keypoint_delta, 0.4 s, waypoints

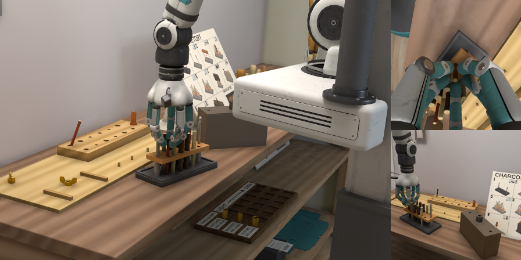R -38 476 1479, 0 100 -1, -54 1 84, 20, tips 0 -18 147, 16 -5 147, 10 15 146, -11 14 146, -17 -5 147. Base. Camera 580, 2 29 96, 100 -6 0

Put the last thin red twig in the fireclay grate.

R500492500498500505502500497t500501500i501500500m501500500r501500500l500500500 B500500500
